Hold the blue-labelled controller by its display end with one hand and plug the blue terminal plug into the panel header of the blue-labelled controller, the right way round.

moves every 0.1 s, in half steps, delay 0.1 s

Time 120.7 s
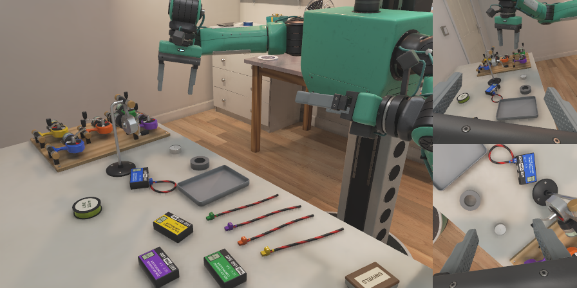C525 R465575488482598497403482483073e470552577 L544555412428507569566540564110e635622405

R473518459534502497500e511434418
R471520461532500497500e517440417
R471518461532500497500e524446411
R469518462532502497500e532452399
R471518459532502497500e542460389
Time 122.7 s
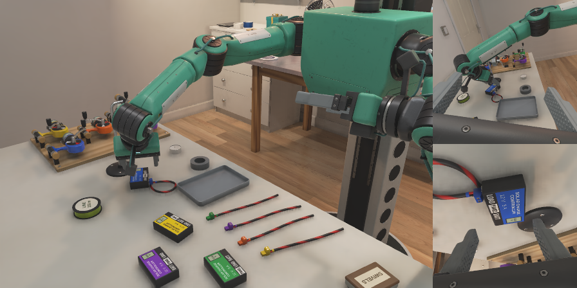C525 R441620471489582556402500480073e491554520 L544555412428507569566540564110e635622405

hold
hold
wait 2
R504496507
hold
R501496506
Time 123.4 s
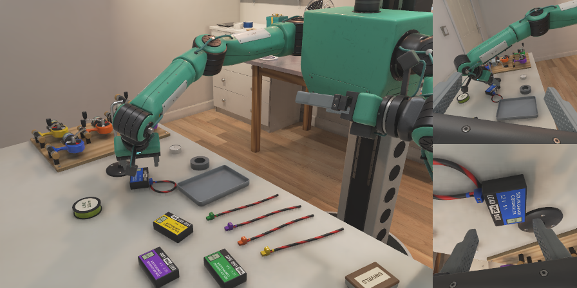C525 R441620471488582556402500480073e490554521 L544555412428507569566540564110e635622405

hold
hold
R498504511
R492510520
R489518527500502500500
R490522529
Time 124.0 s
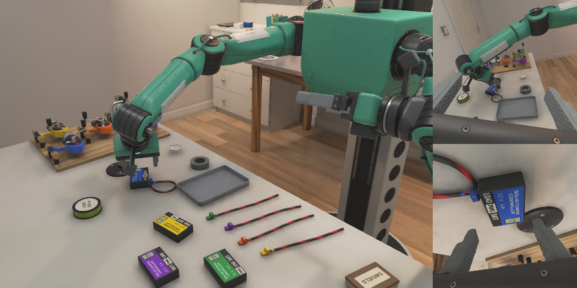C525 R440622474489582556402500481073e489555523 L544555412428507569566540564110e635622405

R494524522
R497522513
R500516508
R502510508
R501506506
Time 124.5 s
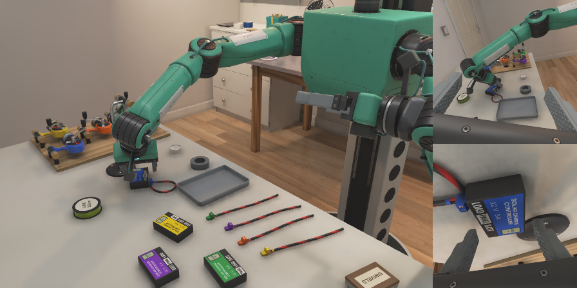C525 R439627477489582557402500481073e487557525 L544555412428507569566540564110e635622405

hold
hold
R503498503500500500460
R501498504500500500460
R501498504500500500460
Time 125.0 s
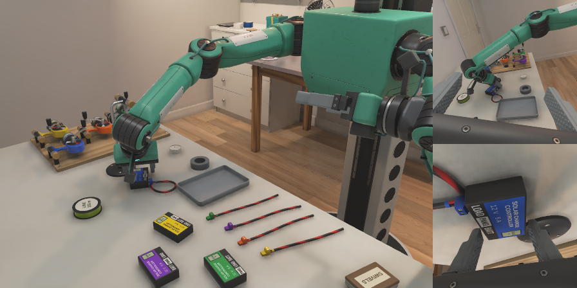C525 R438628477489582557402500481050e487558525 L544555412428507569566540564110e635622405

R503498503500500500490
R503498503498500500490
R501498504498500500490
hold
hold
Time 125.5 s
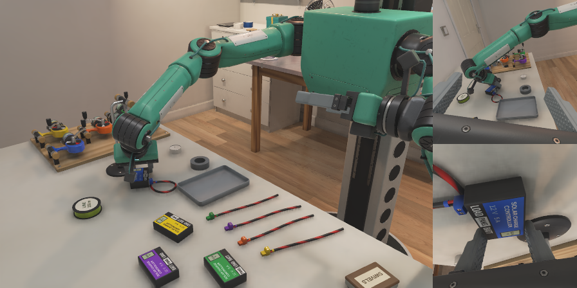C525 R438628477489582556402500481049e487557526 L544555412428507569566540564110e635622405

R503480497 L490504512498494498496
R505462493500502500500 L480510523495486497488
R504442491 L470514533494478493500
R507430486498502498500 L461518539494470491480
R519434482493500495500 L458520542492468490500
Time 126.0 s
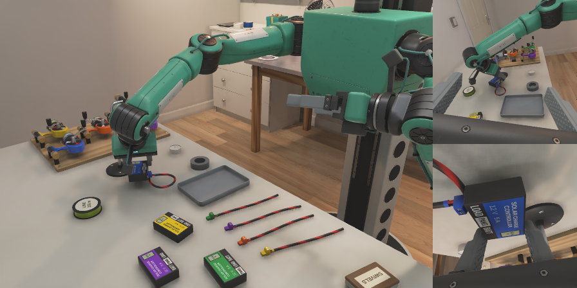C525 R439617474490582556402500482049e488552524 L537558417419513557557540572093e638623406

R529448482488498492500 L458522542492468490489
R541462481481494488500 L456522542492468491500e489504504
R551472479474492483500 L458522544492468491493e477506507
R555476478472492481500 L460520543492468491500e467506507
R556476476472492481500 L460520541492470491492e457506509
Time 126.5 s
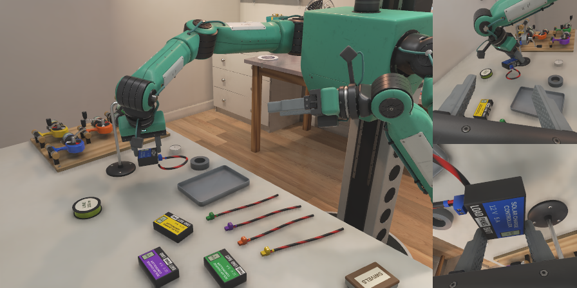C525 R450607468497592539403508476049e483543533 L525565428407524530537541583075e634624407

R556476474472492481500 L461520539492470491500e444508516
R556476476472492481500 L461522539492468490492
R558476475470492482500 L462520541492468490500
R555476478472492481500 L464518540492468491492
R545480482476494485500e490500521 L464520540492468491500
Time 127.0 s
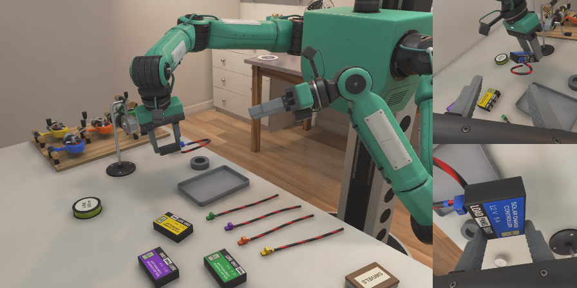C525 R465601461511598515408515465049e478542544 L514571438406533500516545588051e617627413

R536484486483494487500 L463520538492470491492
R521490492491496494500 L470514533494476491500e442474498
L478508531494482493500e469412421
L485508524495484495500e483352373
L485512517497484495493e477326380
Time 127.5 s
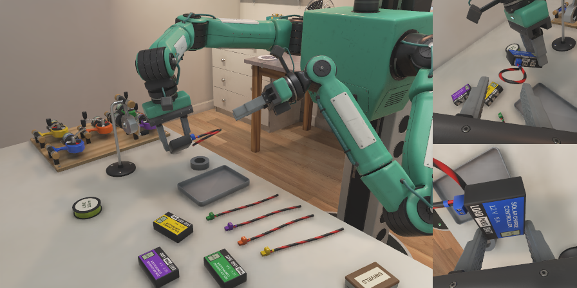C525 R470599458516598507410517461049e477541546 L506575447410538478500549587043e603610403

L481516518496482493500e454328420
L478518523496480491500e435356465
L474516530494476491492e417394503
L471518535494474491500e406436538
L466518534494474491496e409458552
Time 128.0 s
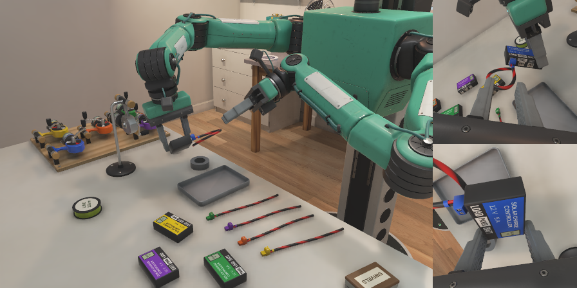C525 R470600458516598507410517461049e477541546 L498581454421542456483554582024e584577396

L464518524494478491500e428460544
L461520508495484495500e454454524
L459520488e481452506
L459518478e495448495
L469514478e502456491
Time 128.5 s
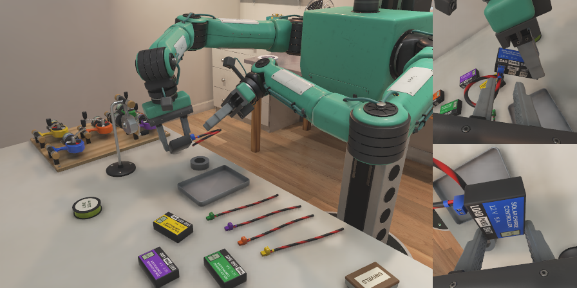C525 R470600459516598507410517461049e477541546 L487586453427543447476557579024e573564402

L479508486e499464496
L491502494e500480498
Le500498500
hold
hold
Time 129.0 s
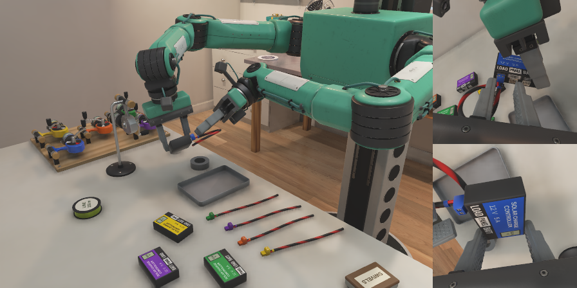C525 R470600459516598507410517461049e477541546 L484587451427543447477557579024e573559402

L502498502
hold
R502498500 L503498503
hold
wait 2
L500500490502500498496e505482495
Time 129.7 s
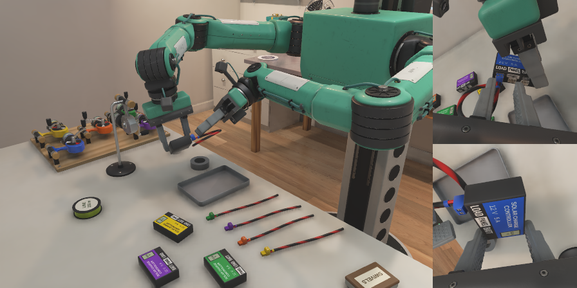C525 R470600458516598507410517461049e477541546 L484587451427543447477557579024e573559402

L495502478502500498495e509470492
L491502477e507478494
L491506488
L492506493
L493504495
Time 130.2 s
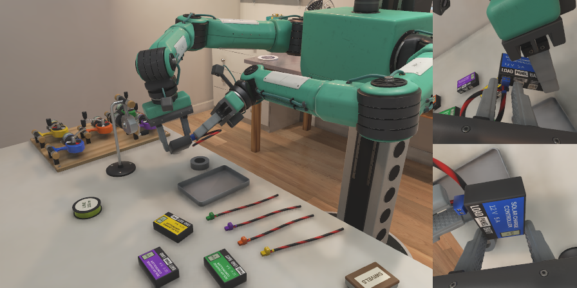C525 R470600458516598507410517461049e477541546 L482589447427545448477556580019e574555400

L495502497
hold
L502498502
hold
L502498502500500500481
hold
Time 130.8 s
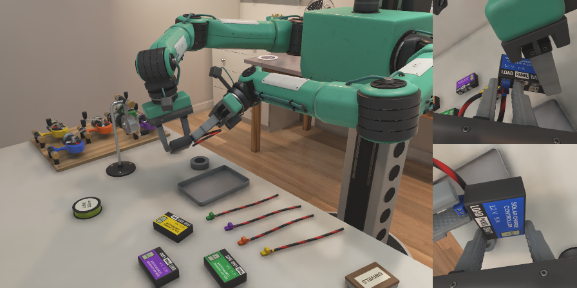C525 R470600458516598507410517461049e477541546 L481589446427545448477556580013e574556400

hold
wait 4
R500498500500502498500 L505498503
L507496505
R496500499500504500500 L511496506
L516494507
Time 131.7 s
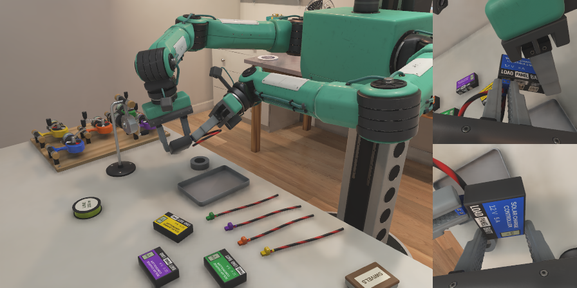C525 R470600458517598507410518461049e477542546 L482589446427545448477556579009e574556400

L521494510
L523492512
L523492513e502488498
R500498502500502500500 L519494512e497480503
R507496503 L507504513e490484508
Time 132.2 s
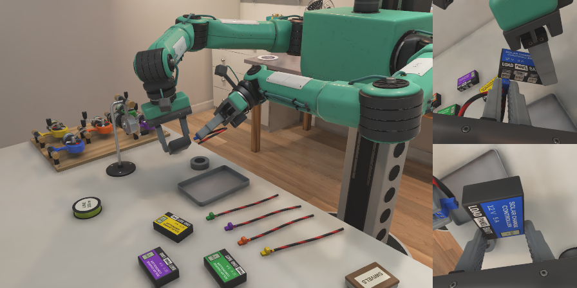C525 R469600458517598507409518463049e477541546 L486588448427545448478556580009e575553400

L498510519e484490514
L492512518e483498514
L491510514e486502513
L491506506e491506506
L492502500e497508503
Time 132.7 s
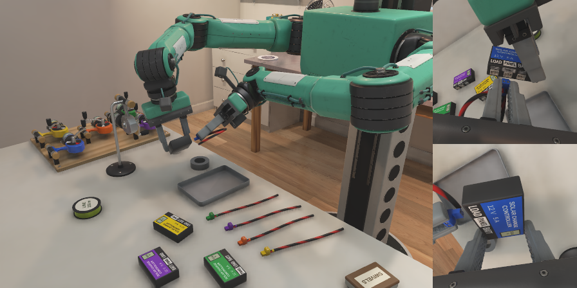C525 R470600458517598507409518462049e477541546 L484591452427545448477556580009e571552403

Le500502500
hold
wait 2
R502498502 L500498500
L496500499
L493500497
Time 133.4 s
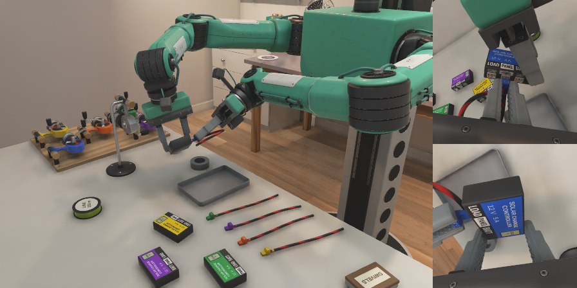C525 R470600458517598507409518462049e477541546 L483591451427545448477556580009e571552403

R504496501498498500500 L495500497
R507496503 L496498499
R507496505500498500500 L496498499
R509496504 L493500497
R511496504500496498500 L491500496
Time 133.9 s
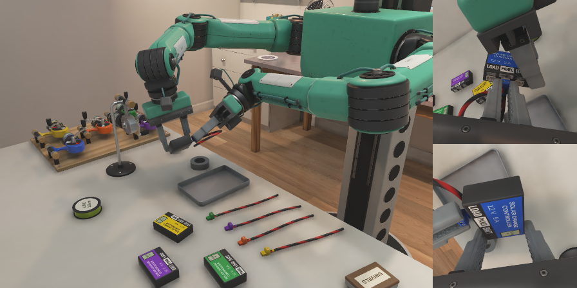C525 R470600458516599507409517462049e477541547 L482592451428545448478556580009e571553403

R513496503500494498500 L491500494
R515496503 L488500492
R515496503 L486502491
R515496505500492498500 L486502491
R515496505
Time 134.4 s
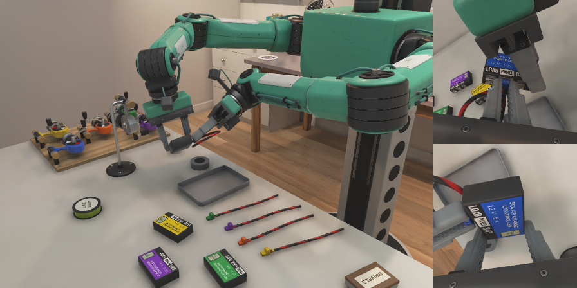C525 R470600459516599507409517462049e477541547 L480592451428545448478556580009e570553403

R502498502500500500500 L502498500500500500500
hold
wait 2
L502498500
hold
L504498499
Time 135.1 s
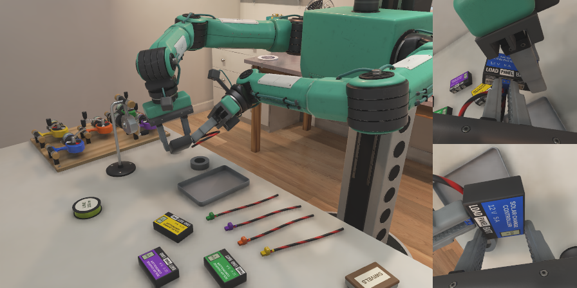C525 R470600459516599507409517462049e477541547 L480592451428545448478556580009e571553403

L506498499
L506498501
L506498501498498502500
L506498501
L506498501500500500500
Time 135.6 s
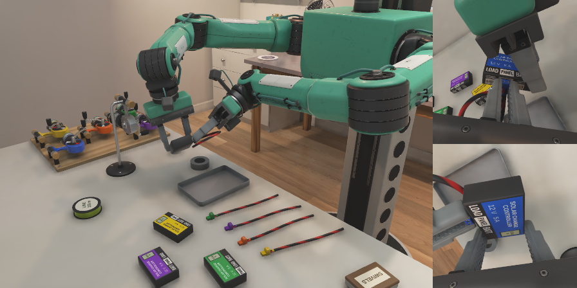C525 R471600459516598507409517462049e477541547 L481592451427544448477556579009e571553403

hold
hold
L502498500
L500498498500498500510
L500498498500498500506
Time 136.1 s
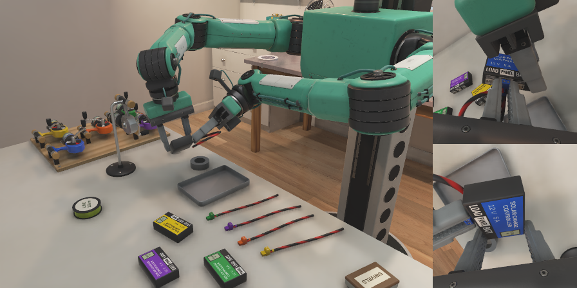C525 R470600459516599507409517462049e477541547 L481592450427544448477556580019e571553403

hold
hold
L503498503
L510492508
L517486515
L527478521e495470505
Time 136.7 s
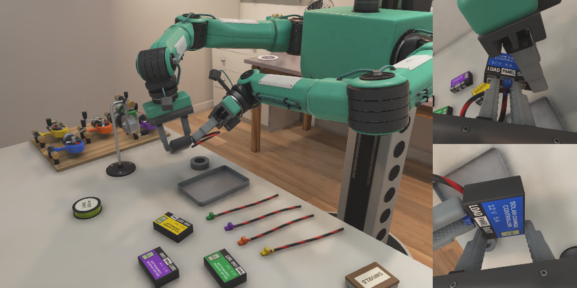C525 R470600459516599507409517462049e477541547 L482591451427545448477556580015e571553403

L534474526e492448512
L541470528e493432514
R500500502 L545474529500500498510e496444511
R491498506504504507500 L558470524e502434510
R482510512511506514500 L574478521500500500512e508424510
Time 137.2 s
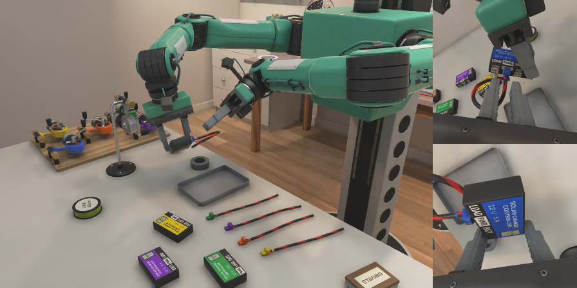C525 R469600459514599508408516463049e477541547 L494584459427545448478556580025e570536406

R473514516515508521500 L581478518e512416516
R465518520518508525500 L583480517500500498505e512420520
R464516522520508526500 L568484514500498498500e510432520
R462516522520510526500 L547488510e507446521
R464518522520510526500 L524492507e504470509
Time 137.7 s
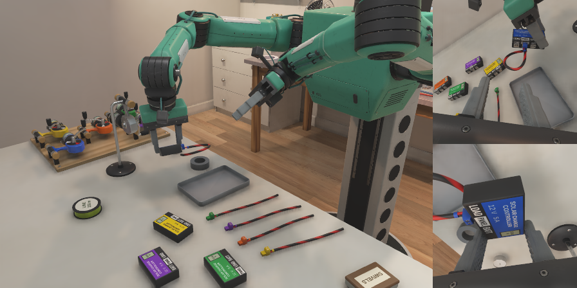C525 R461604464496597522404502471049e479538542 L511580463427544448477556580040e572516411

R464518522520510526500 L509496502e502490502
R464516522520510526500
R464516522520508526500
R466516522520508526500
R466516522518510527500
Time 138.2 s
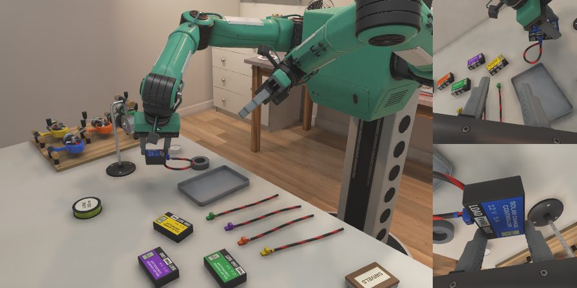C525 R450610470476588541404483479049e483539535 L513579463428545448477556579040e572515412

R470522521515508523500
R474530522514506517500
R480544521
R485554517
R487546515
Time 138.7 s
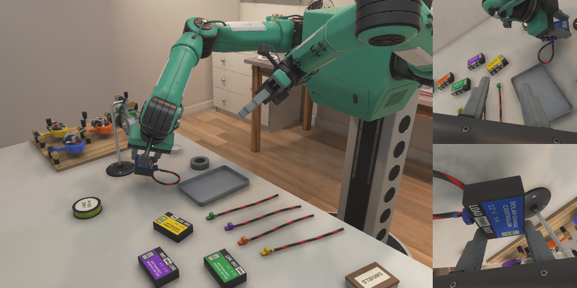C525 R443619475466578552406471482049e484546531 L513579463428545448477556580040e572515412

R489534506
R492518502500500492500
R496512499503500483500
R496508499505500474500
R496506501506500470500
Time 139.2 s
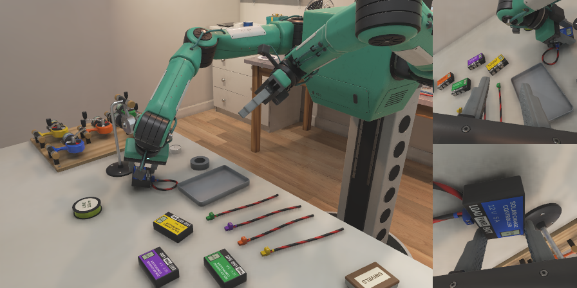C525 R440626476473580553404480481049e485553528 L513579463428545448477556579040e572515412

R498506500504500472500
R500504502504500479500
R502502502501498487500
hold
hold
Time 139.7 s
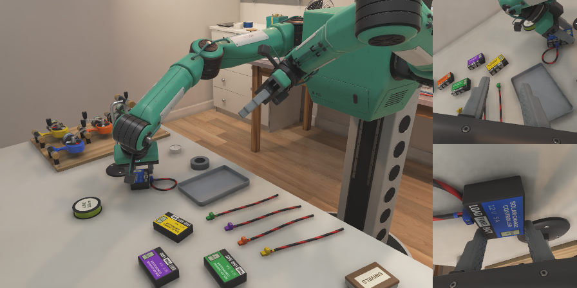C525 R439628476489582556402500481049e489558524 L513579463428545448477556580040e572515412

R503500503500500500519
hold
R502498502
hold
hold
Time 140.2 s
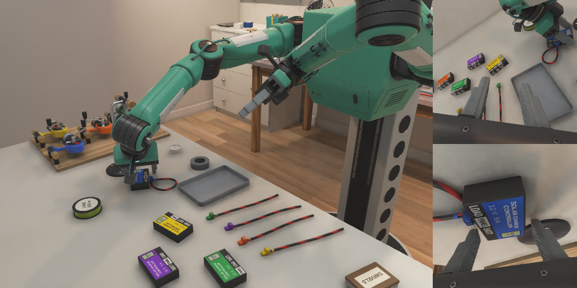C525 R439628475489582556402500481068e489558523 L513579463428545448477556580040e572515412

hold
R502496502
R502484500
R503468495
R508452490
R515440485
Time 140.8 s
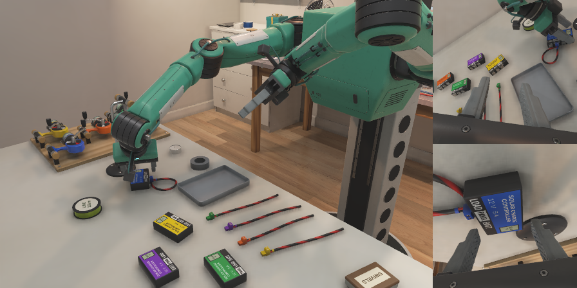C525 R439624474489582556402500481068e489555523 L513579463428545448477556580040e572515412

R528428478
R539424471
R539432473500502502500
R530450479
R518474490500500500500
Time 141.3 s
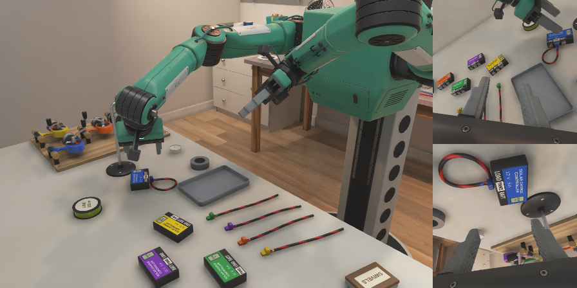C525 R447606468489582556402500481068e491545520 L513579463428545448477556580040e572515412

hold
R501498504
R501498504
hold
hold
R503498503
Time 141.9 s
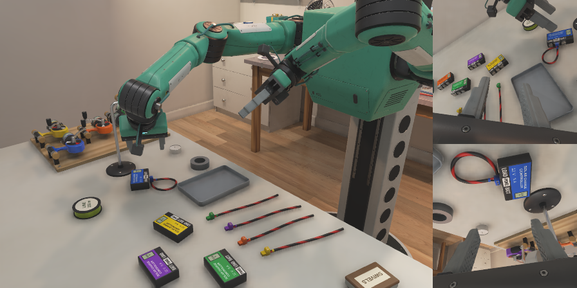C525 R448604466489582556402500481068e491545520 L513579463428545448477556580040e572515412

hold
hold
hold
hold
hold
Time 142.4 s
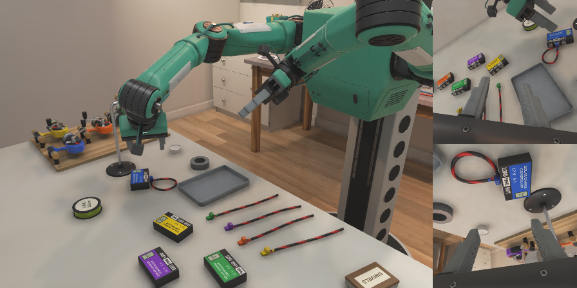C525 R448604467489582556402500481068e491545520 L513579463428545448477556580040e572515412

hold
hold
hold
hold
hold
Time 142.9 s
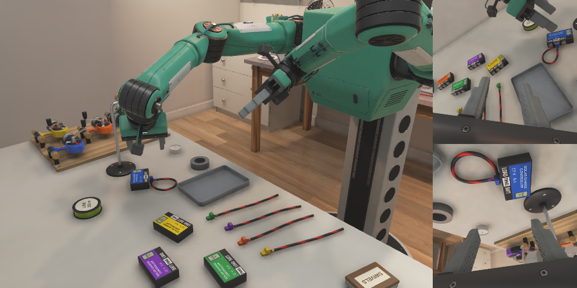C525 R448604467489582556402500481068e491545520 L513579463428545448477556580040e572515412

done
